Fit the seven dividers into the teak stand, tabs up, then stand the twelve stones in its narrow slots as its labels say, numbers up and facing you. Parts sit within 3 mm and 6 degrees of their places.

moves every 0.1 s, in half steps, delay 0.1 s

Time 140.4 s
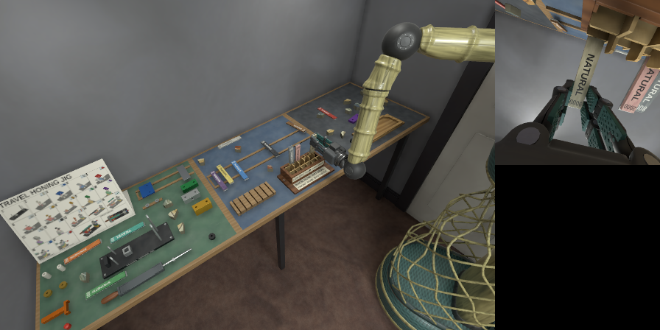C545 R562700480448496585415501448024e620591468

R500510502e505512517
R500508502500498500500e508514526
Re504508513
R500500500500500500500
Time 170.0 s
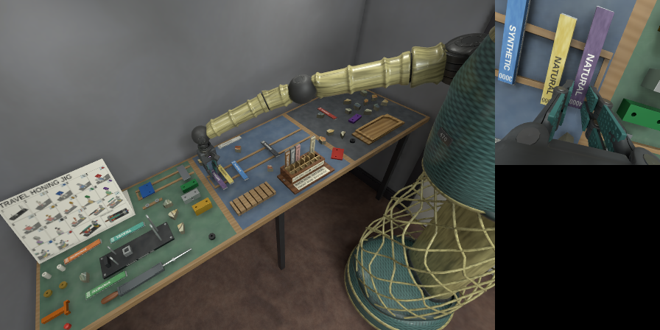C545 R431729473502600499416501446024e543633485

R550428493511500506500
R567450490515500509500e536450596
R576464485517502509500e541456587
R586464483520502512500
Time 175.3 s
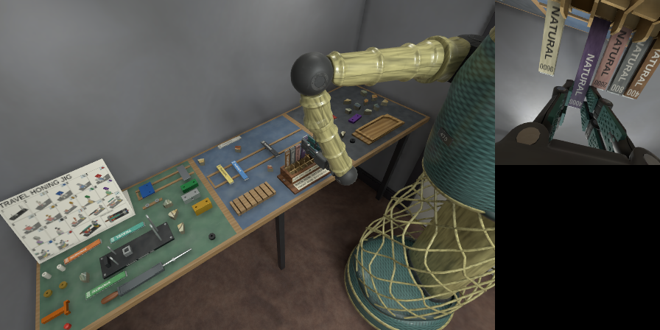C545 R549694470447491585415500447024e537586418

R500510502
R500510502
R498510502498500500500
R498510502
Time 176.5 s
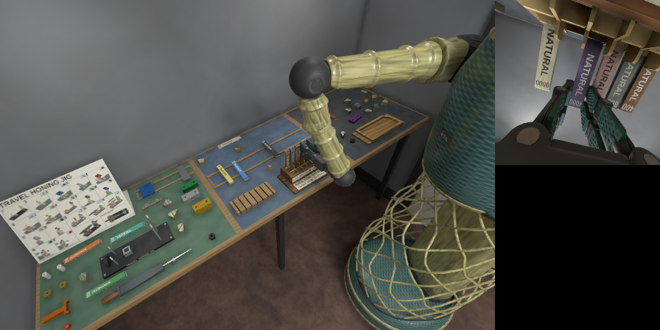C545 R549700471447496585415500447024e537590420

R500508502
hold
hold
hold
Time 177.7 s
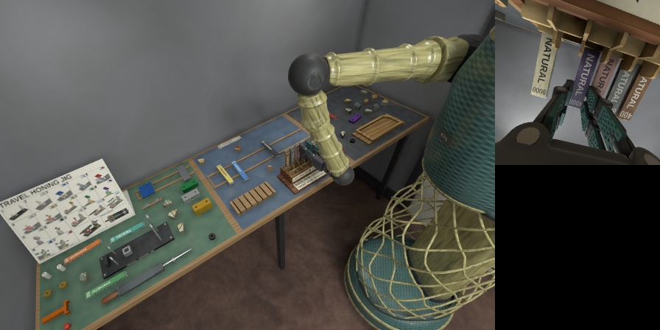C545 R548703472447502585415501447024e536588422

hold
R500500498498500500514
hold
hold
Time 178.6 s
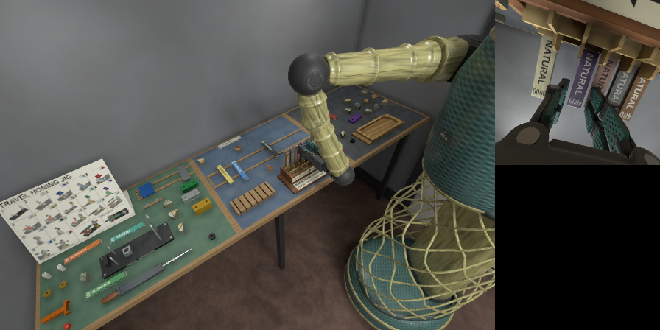C545 R548703472447504585415500447038e536588423

R508486467496500497500
R480460466487500492500
R446434470478500486500
R425424478471502483500
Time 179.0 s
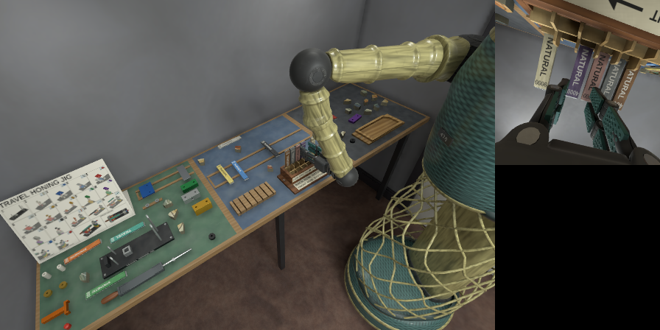C545 R548699466447509585415501447038e537581421

R415432485467500480500
R400454492463500477500
R384482500458500474500
R376508510454500473500
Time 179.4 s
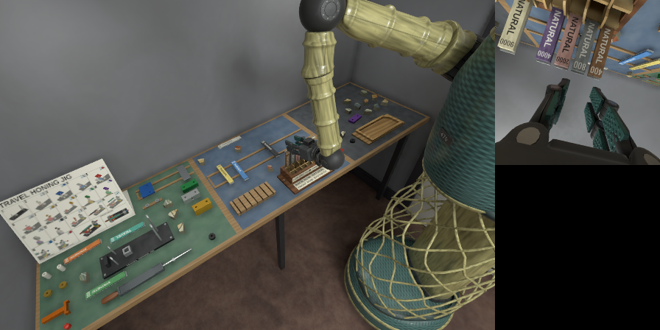C545 R530686462452536580415501448038e546547438

R377528519454500473500e526476647
R380542523456498474500
R384550524456498476500
R386554524458500476500
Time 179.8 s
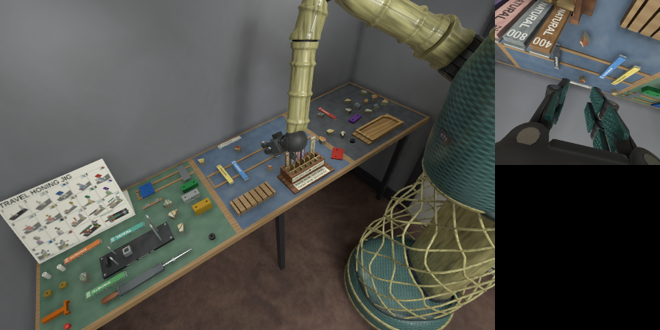C545 R504691465463568563414501448038e551540467

R388556525458500476500
R388558523460498476500e494588603
R388558523459498478500
R390560523461500479500
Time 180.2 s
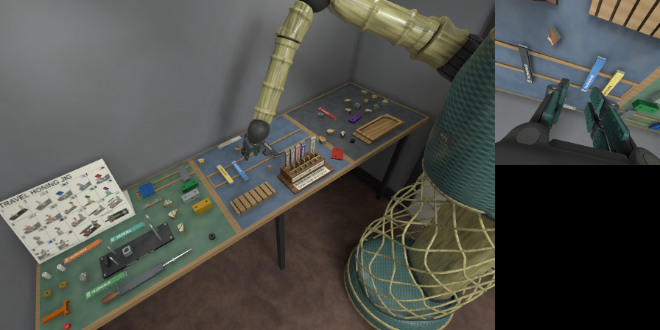C545 R479702469478589539415502448038e550554488

R393560519463500479500
R401556517465500480500
R408554516469500482500
R428546514474500487500
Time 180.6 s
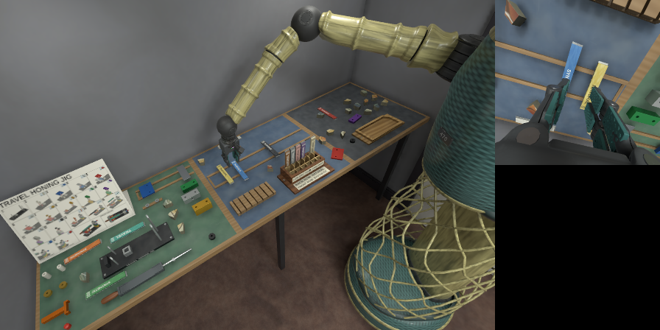C545 R456713472495599513415502448038e547582501

R452536508481500491500
R475520502489500496500
R492510499
hold
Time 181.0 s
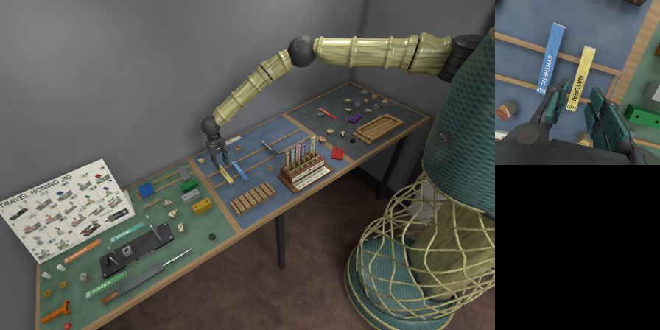C545 R444720474503600498415501447038e544602498

hold
hold
R500502500500500500495
R494510509
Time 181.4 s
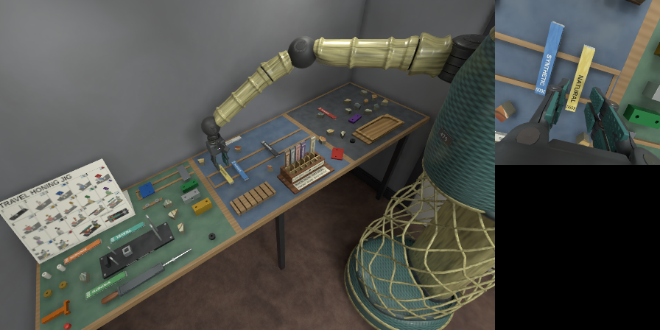C545 R444721474502600498415501447038e544603498

R488522522
R479540537502500500500
R474550544
R483548529
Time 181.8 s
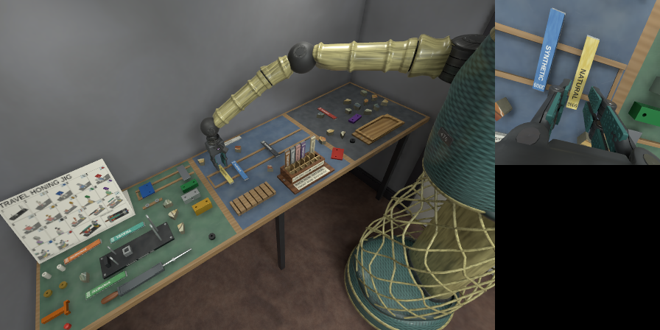C545 R441725479502600498415501447033e544609496

R492536511
R500518502
hold
hold
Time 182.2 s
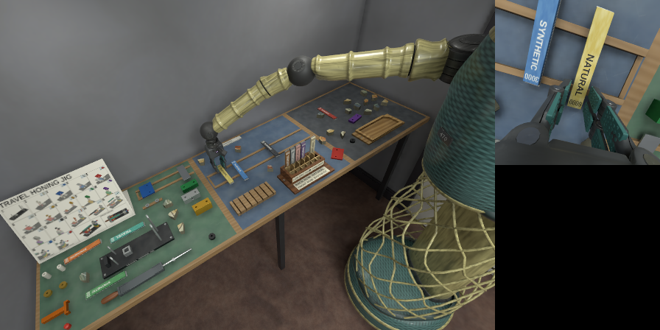C545 R438733483502600498415501447033e543619492

hold
R500498500500500500483
hold
hold
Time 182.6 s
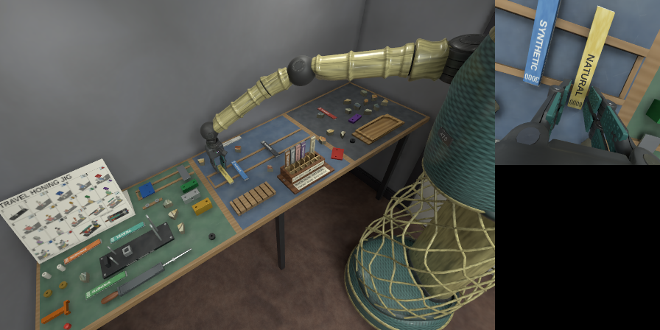C545 R439733483502600498415501447032e543619492

hold
R500496498
R500478498
R502458498502500500490
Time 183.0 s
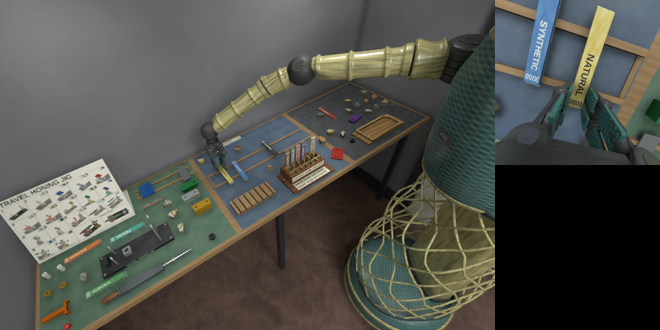C545 R439733483502600498415501447024e543618492

R515428495504500503500
R535412486508500503500
R559420476513500506500e519372542
R579444469517500509500e523372531
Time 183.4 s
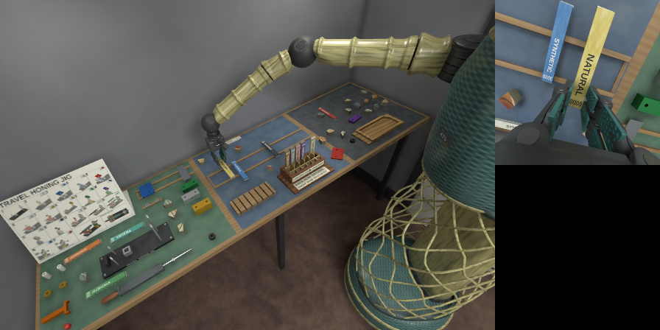C545 R443718481499600503415501447024e545603500

R592452466520500512500e522376516
R602450465524500512500e523372498
R608444464526500513500e519366471
R610442465526500513500
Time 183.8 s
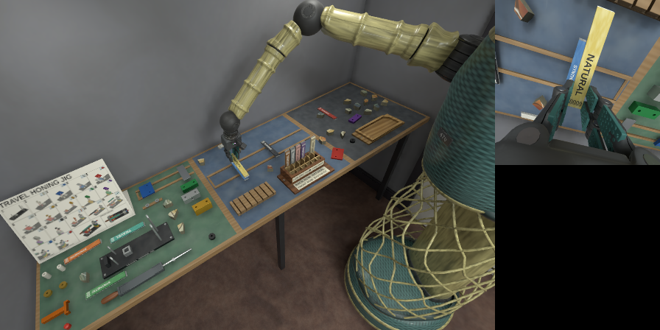C545 R463708475488597519415500447024e550575504

R610440467528502515500
R609440469530502515500
R609440471532502516500
R607442470532502516500
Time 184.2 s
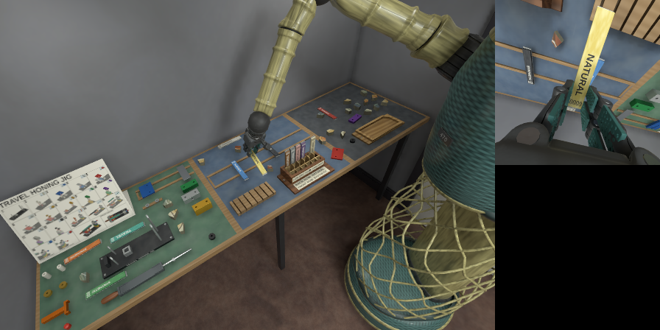C545 R487695469476589539415500448024e555548492

R609442473532500516500
R610442475532500516500e511440417
R613446482533502518500e506454412
R614452486537502521500e498470398
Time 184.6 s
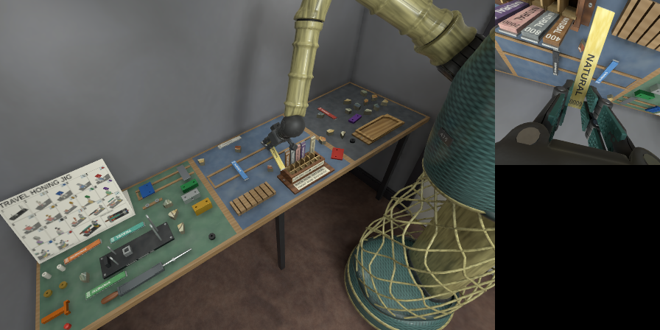C545 R510682463465574557415500447024e558531475

R616462496540500524500
R619474507542500524500
R617492525544502524500
R612510542546502527500
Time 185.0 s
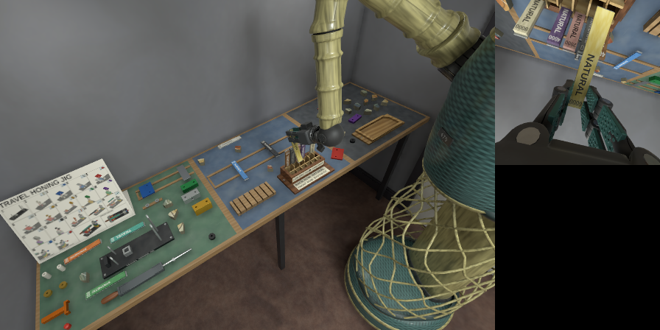C545 R536675464454548574415500447024e556529452

R597524548546502529500
R574530540546502527500
R546532525544500524500
R521534508539500523500
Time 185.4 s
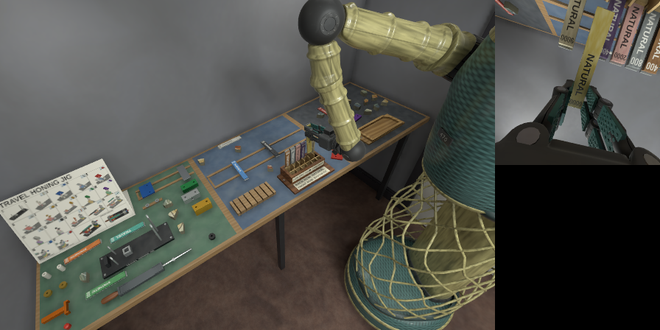C545 R554679474448512585415501448024e543555428

R506536499527500517500
R503536496515500509500
R502528498506500503500
hold
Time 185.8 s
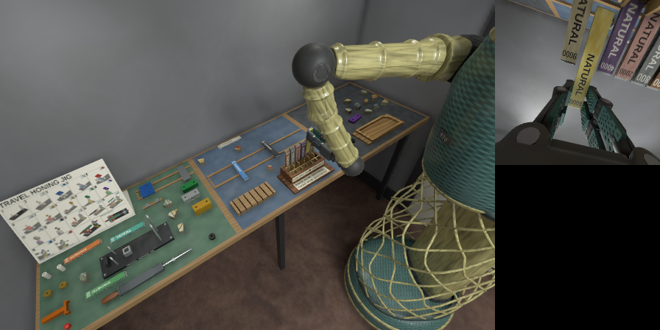C545 R556687474448492585415501448024e538580418

R500502498
hold
hold
R500502500
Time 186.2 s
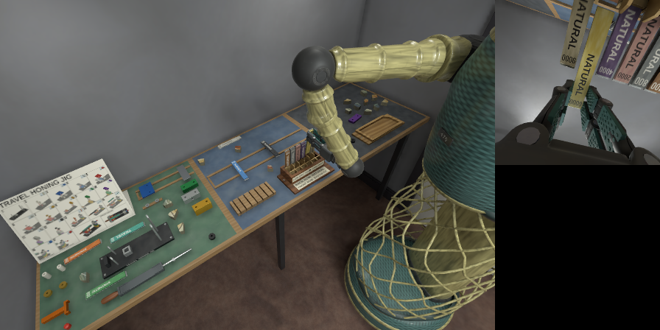C545 R556687474448492585415501448024e538582417

R500506500502500500500
R500510498
R500510498
R500510498
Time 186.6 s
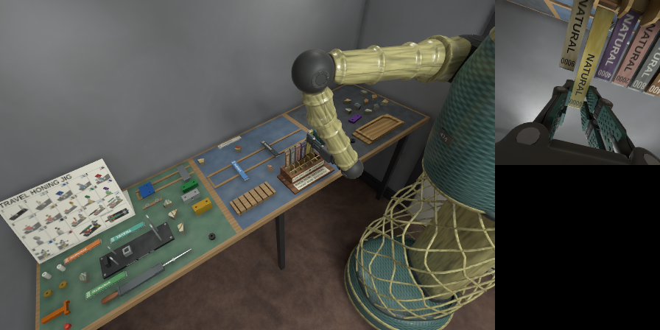C545 R556689474448491585415501448024e538584417

R502508498
R502508498
R500508498
R500508498
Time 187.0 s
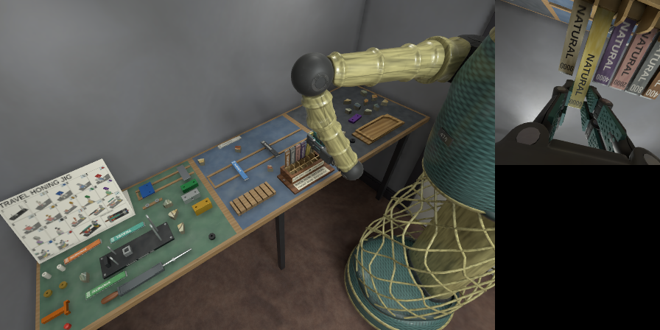C545 R556691474448491585415501448024e538586417

R500510500
R500510502
R499510504498500500500e496504509
R497508504e496500513
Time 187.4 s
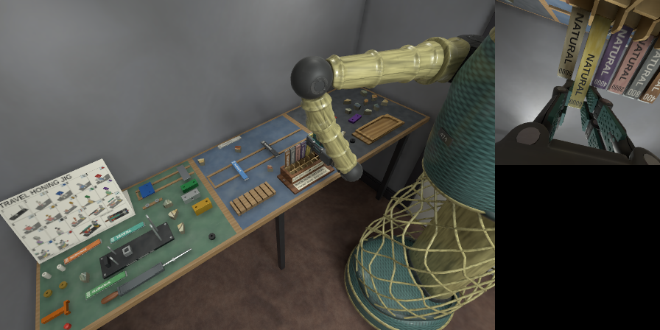C545 R556693474448491585415501448024e537588417

R498508502498500500500
R500510502498500500500
R500510502
R500508502498500498500
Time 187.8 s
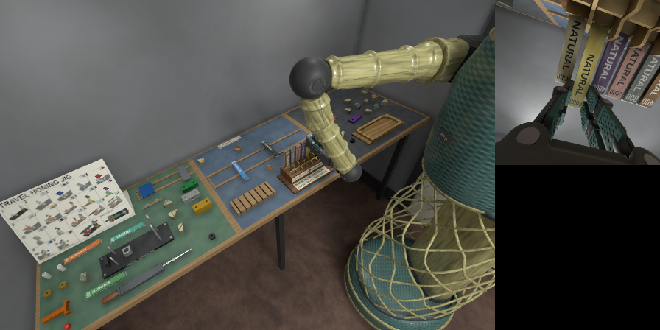C545 R555695474448493585415500448024e537590419

R500508502
R500510502498500500500
R500510502498500500500
R500510502
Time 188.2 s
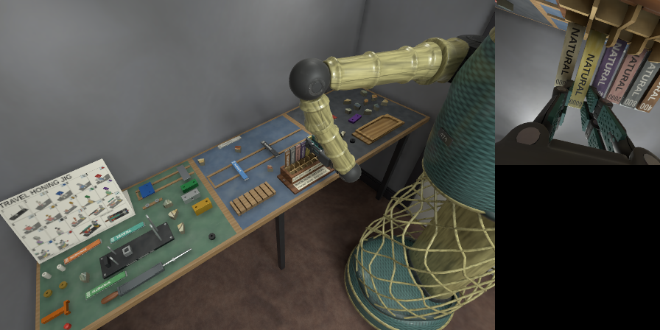C545 R555698475448494585415500448024e537591420

R500510500498500500500
R498510500
R498508502498500498500
R500508502
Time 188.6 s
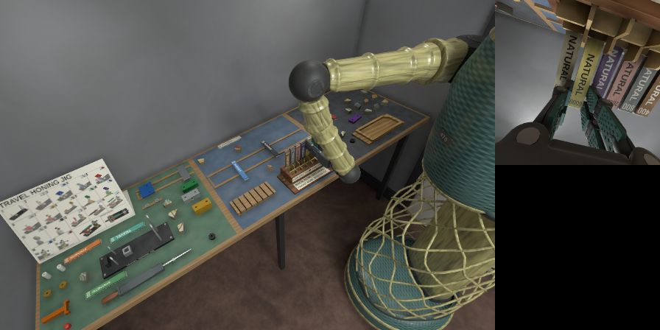C545 R555700475448495585415500448024e536592420

R500508502498500500500
R500508500
hold
hold
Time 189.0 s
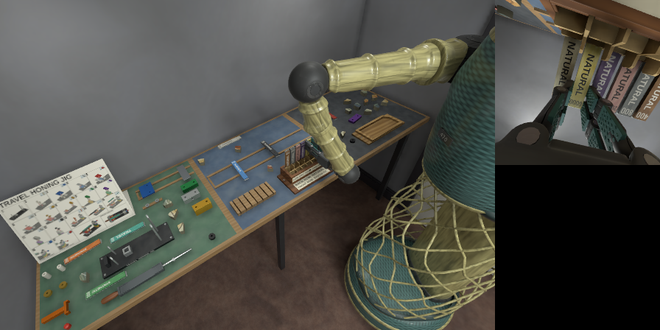C545 R555702476448497585415500448024e536593421

hold
R500500502496500497500
R499502504493498495500
R499502504493498495500
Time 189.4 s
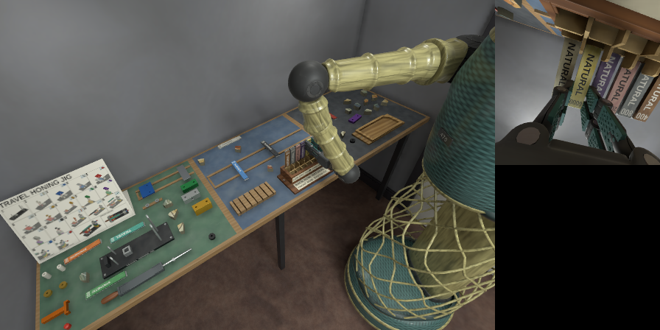C545 R555702476447499585415500447024e536593421

R500504500494500497500
R500504498
R501504496
R500504498
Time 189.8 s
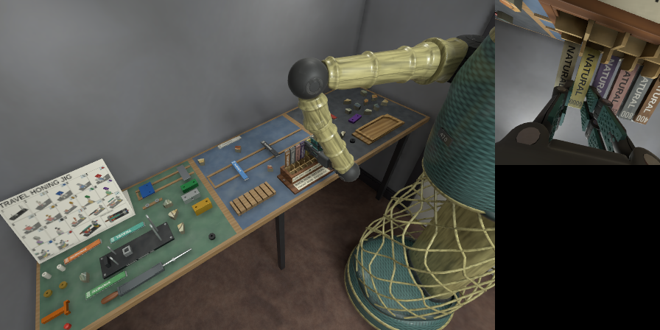C545 R555703476447502585415500447024e536592422

hold
hold
R502500498498500498514
hold
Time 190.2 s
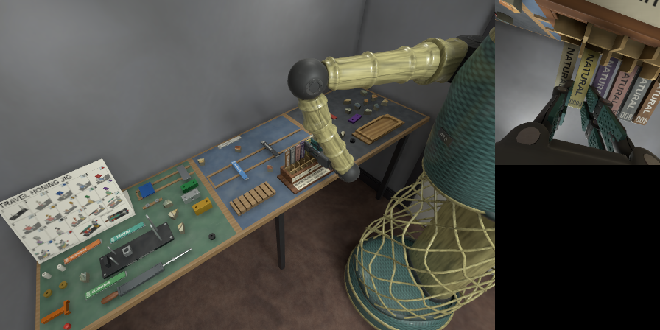C545 R554703476447502585415500447024e536592422

hold
R500500500500500500500
R500500498
R503500494
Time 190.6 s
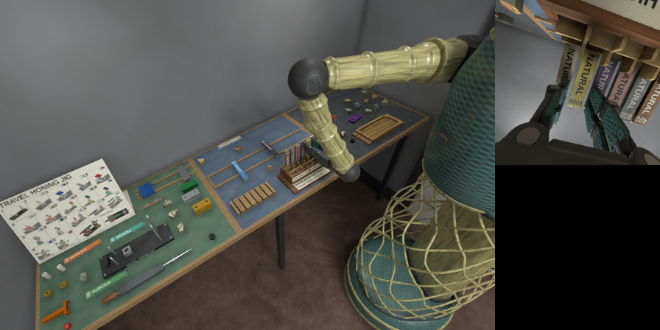C545 R555703476447503585415501447038e536592423

R506498489
R510496477498500500500
R507490463494500497500
R474474453483500491500
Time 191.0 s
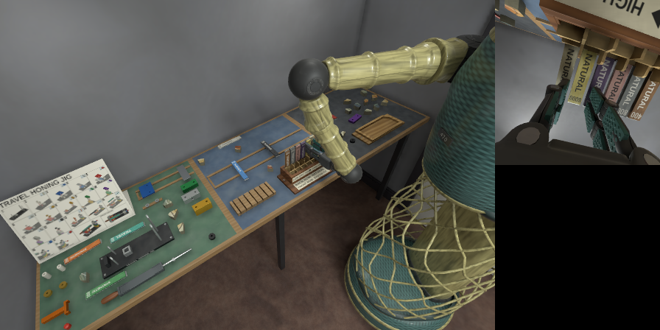C545 R556703473447504585415500447038e536592421

R440456447473500483500
R420446447467500480500
R414446446465500478500
R410444445461500477500
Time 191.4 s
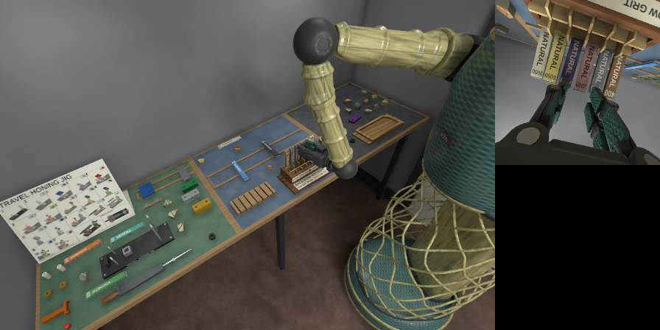C545 R543694461450527582415501448038e540567426

R407440443460500476500
R405438440460500476500e557380614
R405438440460500476500
R407440443460498476500
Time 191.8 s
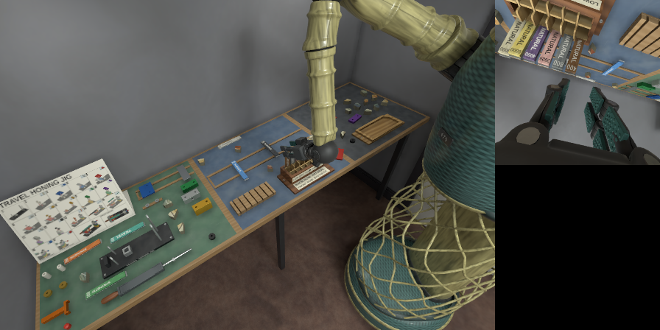C545 R524681448458557570414501448038e551537445

R412444446463498477500
R431456455471500483500
R455472470479500490500
R474486485489500494500
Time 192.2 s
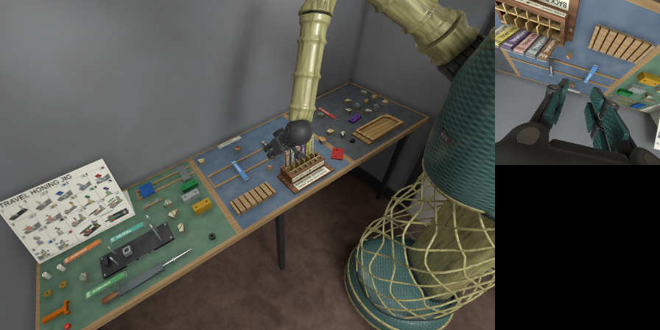C545 R508671438468578554415501448038e559527464

hold
hold
hold
hold
hold
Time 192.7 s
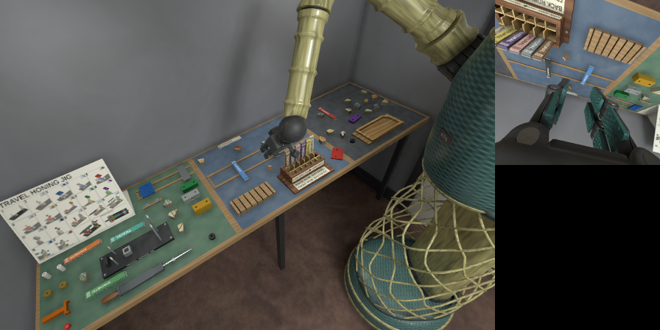C545 R506670437470580552415501448038e560527468

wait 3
B500500501
B500500508
B500500520
B500500533
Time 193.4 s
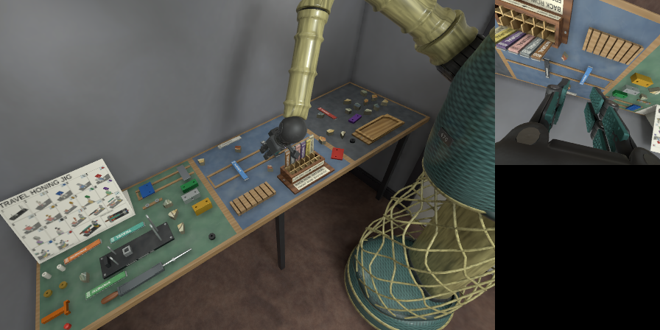C545 R505670434469580551415501447038e559527467

R499500496500498500500 B500500544
R499500494 B500500555
B500500563
B500500569
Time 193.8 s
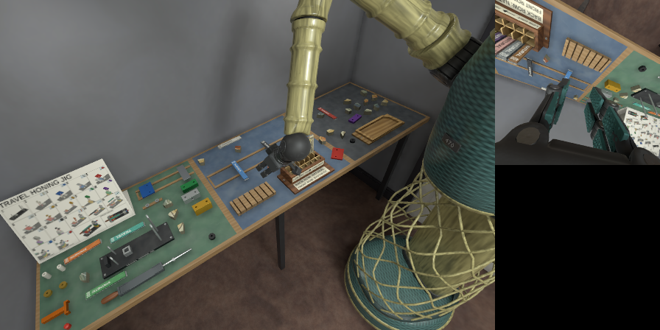C545 R501670408461580546425501434038e550527451

B500500574
B500500577
B500500577
R502498498 B500500575
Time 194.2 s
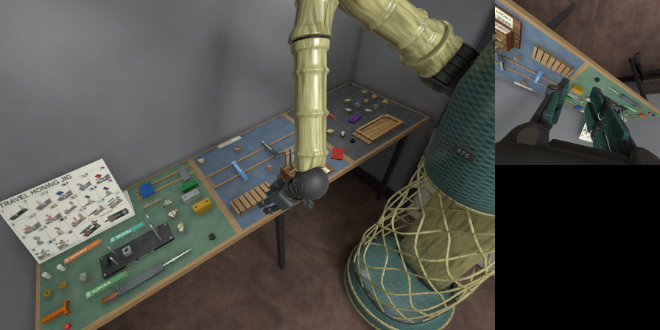C545 R501670368452580536441501419038e540527421

B500500571
B500500565
R500500502 B500500557
B500500547
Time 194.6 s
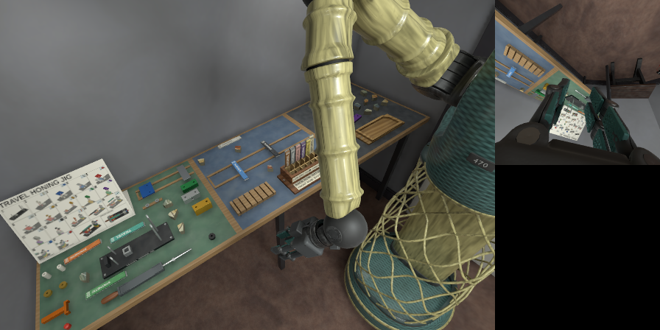C545 R510670331446580526459501409038e537526390

B500500535
B500500523
R499500504 B500500511
R499500506 B502500502
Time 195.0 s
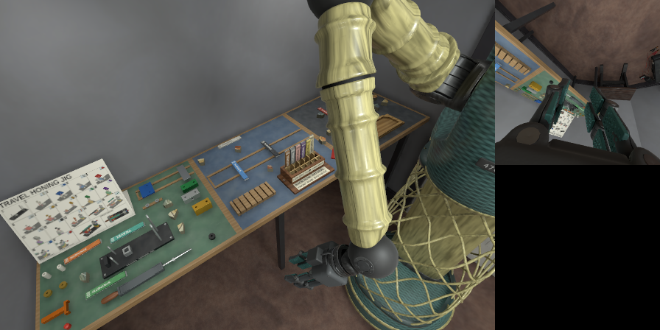C545 R516670315444580520467501405038e538527374

B506500497
B511500495
R498502498500502500500 B516500493
B521500491
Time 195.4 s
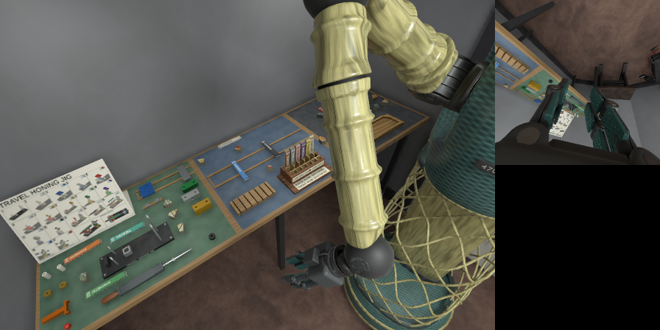C545 R513670315444580521467501406038e536526373

R498500498500500500500 B525500489
B530500487
R500500500 B535500485
B539499483
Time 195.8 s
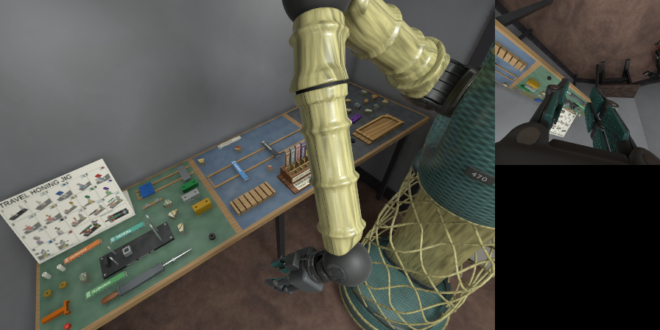C545 R501670313444580523463501407038e527527371

B543499482
B547499482
B550499480
R498500500 B553499479
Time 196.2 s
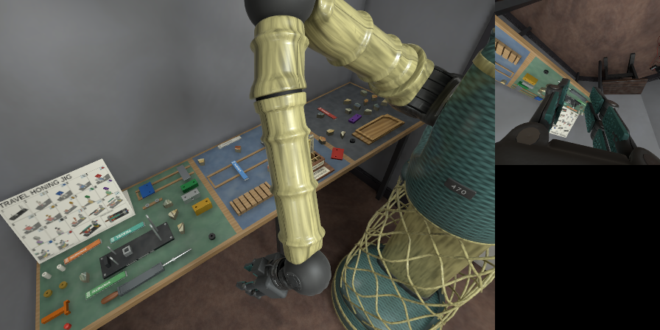C545 R482670312446580526458501409038e512526368

B556499478
B559499476
B562498475
B564498474
